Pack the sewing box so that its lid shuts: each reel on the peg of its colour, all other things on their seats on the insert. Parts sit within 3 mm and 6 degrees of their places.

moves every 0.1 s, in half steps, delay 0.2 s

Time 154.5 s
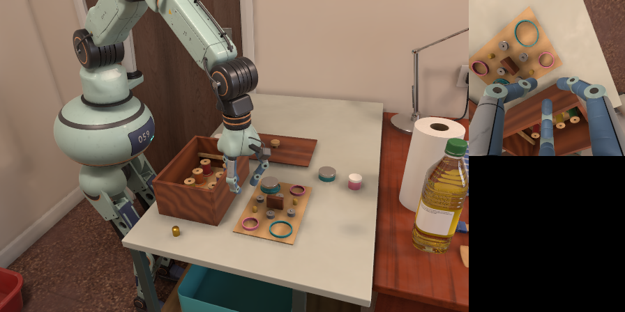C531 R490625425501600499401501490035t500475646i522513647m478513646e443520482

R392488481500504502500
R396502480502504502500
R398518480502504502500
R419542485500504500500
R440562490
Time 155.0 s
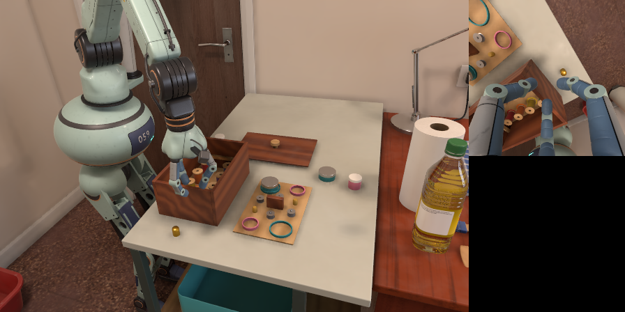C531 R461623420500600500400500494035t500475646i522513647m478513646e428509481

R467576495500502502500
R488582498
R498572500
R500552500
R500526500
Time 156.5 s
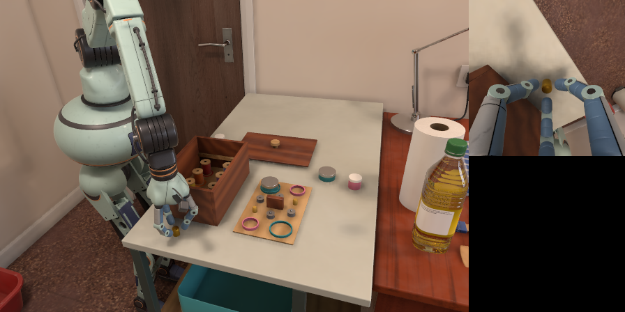C531 R451651419500600500400500496027t500479646i518511647m481511646e428522470

Rt500505500i495497500m504498500
R500500500t500505500i495497499m504498500
Rt500505500i495497499m504498500
Rt500501499i497498498m502499499
R500494500t500504497i493496496m506496496
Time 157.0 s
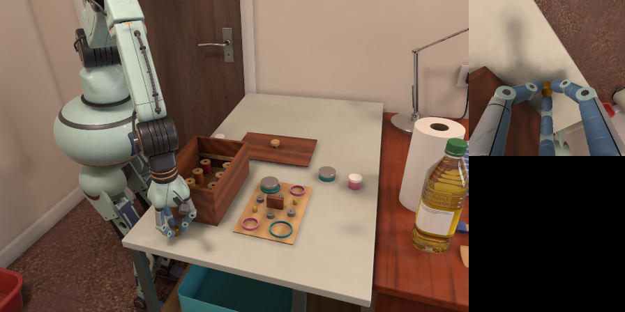C531 R451652419500600500400500496016t500485647i513508647m485509647e428523469

R500466500t500507496i489493494m510494494
R502434500t500509496i489493494m511494494
R504410501
R510396503
R534406509502502500500
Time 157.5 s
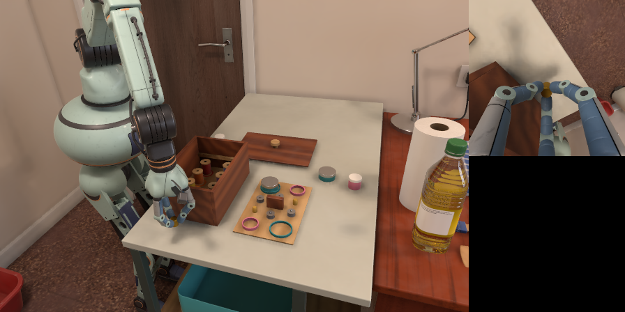C531 R451642419500600499400500496013t500486646i511507646m486508646e427518472

R563424519502506500500
R587452526500508500500
R600478532500510500500
R606498533502510500500
R606512533502510500500
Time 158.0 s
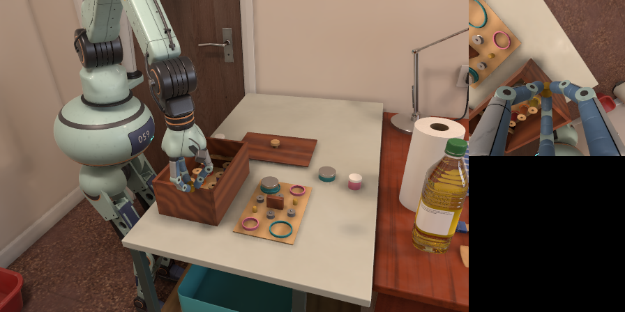C531 R466622423500600499400500501013t500486646i511507646m486508646e428508482

R602526534500510500500
R595538531500510498500
R580554525502508498500
R561566520500506498500
R536562511500504498500
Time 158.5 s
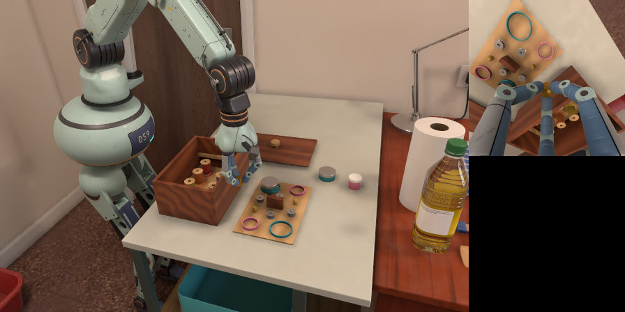C531 R491627432499600500400500510013t500486646i511507646m486508646e442517485

R515548506
R502528502
R500510500
hold
hold
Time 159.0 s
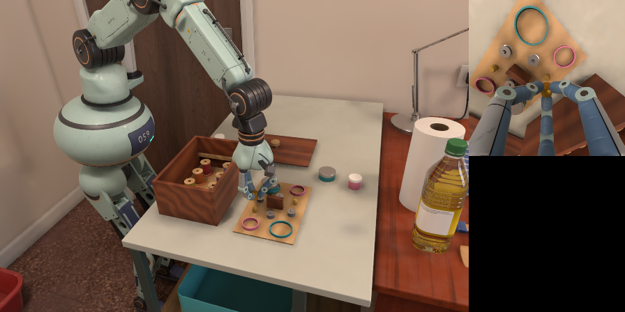C531 R500640434500600500401500513013t500486646i511507646m486508646e449528483

R498520500t500508496i491494495m510494495
R498538500498500500500
R498542500
R500532500
R500520500
R500506500
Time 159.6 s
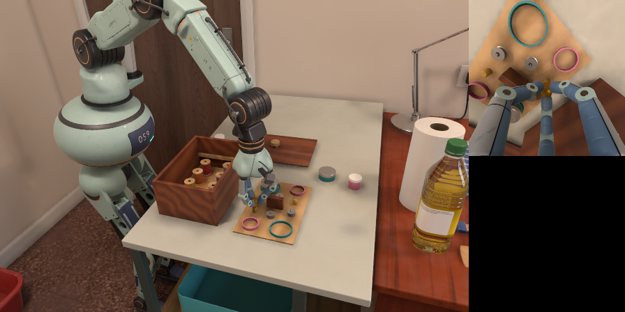C531 R500647434500600499401500513013t500486646i511507646m486508646e451531482

hold
hold
R500508500
R500514500t500506497i493495496m508495496
R500512500t500502499i498498499m503498499
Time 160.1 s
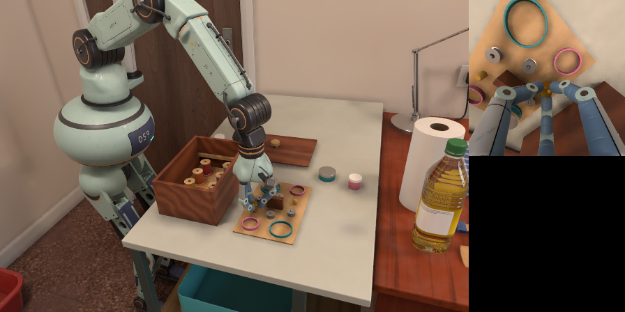C531 R500649434500600499401500513013t500486646i511507646m486508646e451533482

Rt500499500i501501500m499501500
Rt500497500i503502500m497502500
Rt500497500
hold
Rt500498500i503501500m500500501
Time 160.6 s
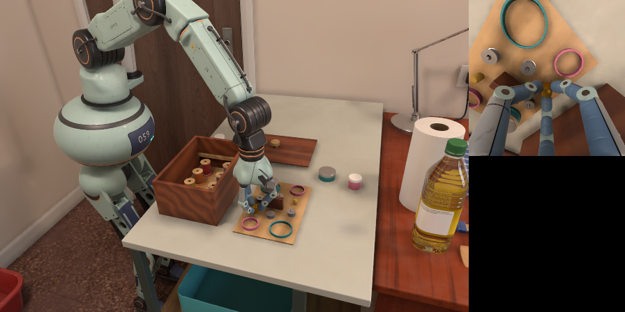C531 R500651434500600499401500513018t500484646i513508646m484509646e452534481

hold
R500494500t500497500i504502500m499501500
R500468502
R499436504500498502500i502501500
R497416521500488502500
R492410542498476502500
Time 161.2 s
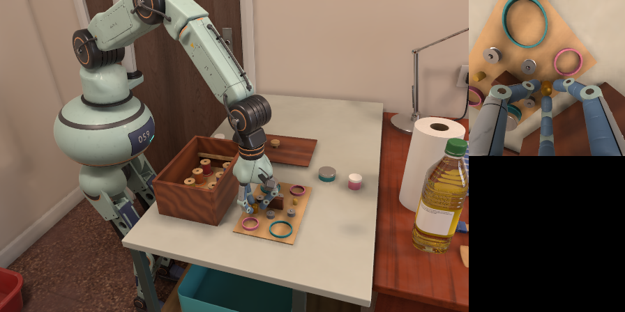C531 R500648435500600499401500513024t500480646i517510646m483510646e451532482

R487420562499462504500
R483436579499452504500
R481454594499444506500
R480464600499440506500
R478472602501438508500
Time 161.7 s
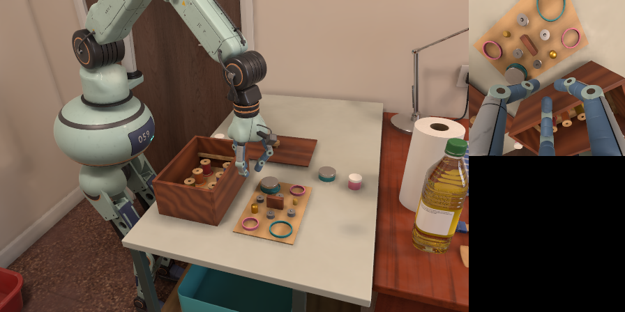C531 R497627447499600497401498486026t500479646i518511646m482510646e445513494

R479476606501436508500
R478482604501438508500
R478488602503438508500
R480508598503440508500
R480530590503446508500
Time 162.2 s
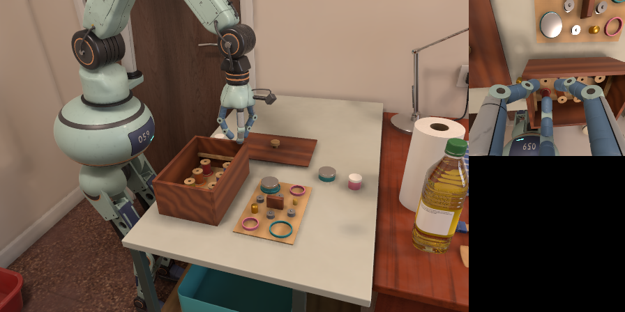C531 R491620472495600495422493438026t500479646i518511646m482510646e439499510

R487554566503460506500
R491572540503478504500
R496582517502490502500
R499584504
R500568500
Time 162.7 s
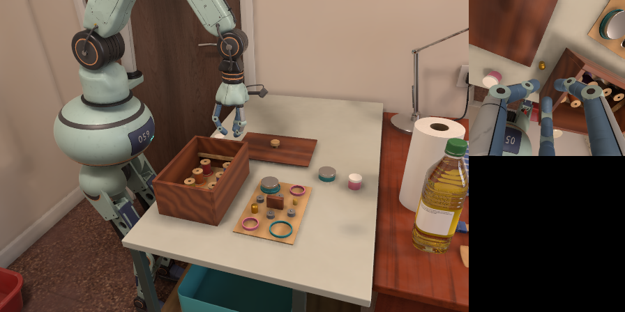C531 R486628495492599493459490409026t500479646i518511646m482510646e443499518

R498550500
R498528500
hold
hold
hold
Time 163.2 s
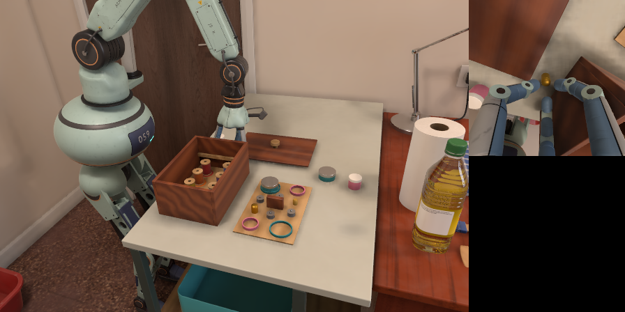C531 R486646496491599494462491408026t500479646i518511646m482510646e452508514

R500514500
R500528502t500503499i495497498m505497498
R500530502t500504500i496498500m504498500
R498522500
R498514500t500503501i498499501m502499501
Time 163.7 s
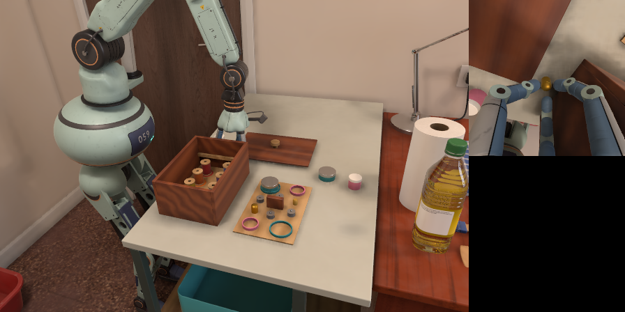C531 R486650496491599494462491408022t500480646i516510646m484509646e454510514

Rt500504501i497498501m503498501
Rt500504500i496498500m504498500
R500500500t500501500i499499500m501500500
Rt500503498i495497497m505497497
Rt500507496i491495494m509495494
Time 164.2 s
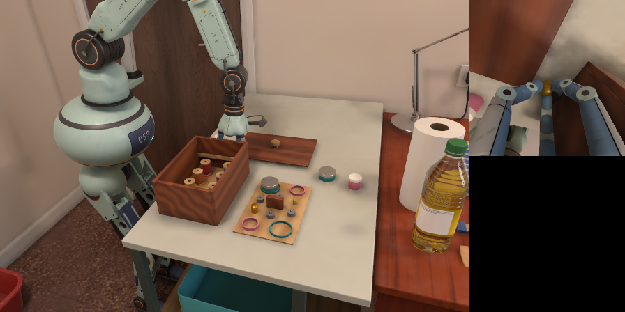C531 R486652496492599494462491408015t500485647i514508647m486508647e456512513

R500496500t500509495i489493493m511493493
R500470500i490494494
R500440500m510494495
R500416500
R502402498
